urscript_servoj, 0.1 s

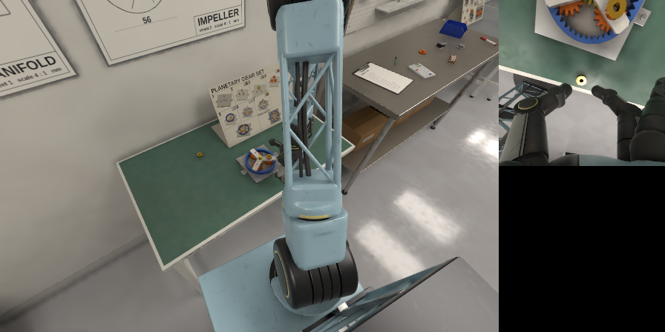R joints 13 31 -19 135 31 19 7, 450 -227 69, 0 0 -100, 41 -91 0, 35, tips 0 -30 176, 30 125 157, 0 28 178, -30 125 157. Torso joints 574. Camera 7 170 867, 55 -27 -79, -44 -90 0
servoj([0.2350, 0.5370, -0.3269, 2.3491, 0.5375, 0.3231, 0.1175])
rq_move(196)
set_thumb([0.000, -0.030, 0.176])
set_index([0.030, 0.125, 0.157])
set_middle([0.000, 0.028, 0.178])
set_ring([-0.030, 0.125, 0.157])
set_torso([0.574])

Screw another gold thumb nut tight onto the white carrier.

servoj([0.2467, 0.5498, -0.3131, 2.3479, 0.5474, 0.3098, 0.1105])
rq_move(195)
set_index([0.030, 0.124, 0.157])
set_middle([0.000, 0.029, 0.177])
